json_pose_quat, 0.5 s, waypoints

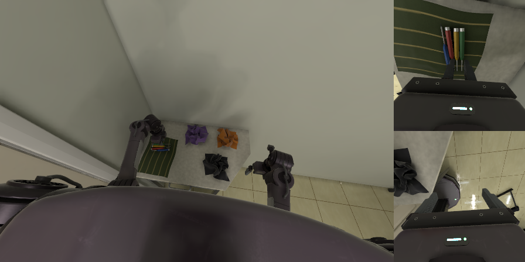R 345 -277 905, 0 0 -100, 0 -100 0, 110. L 478 292 854, 0 0 -100, 100 5 0, 22. Base. Head 9 57. Camera 123 11 1598, 53 8 -84, 15 -99 0
{"right": {"position": [0.345, -0.277, 0.905], "rotation": [0.000, -1.000, 0.000, 0.001], "gripper": 0.110}, "left": {"position": [0.478, 0.292, 0.854], "rotation": [0.001, 0.689, 0.725, -0.002], "gripper": 0.022}, "base": [0.000, 0.000, 0.000], "head": [0.152, 0.998]}

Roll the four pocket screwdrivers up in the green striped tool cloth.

{"right": {"position": [0.346, -0.277, 0.905]}, "left": {"position": [0.491, 0.292, 0.853], "rotation": [0.006, 0.689, 0.725, -0.002]}}
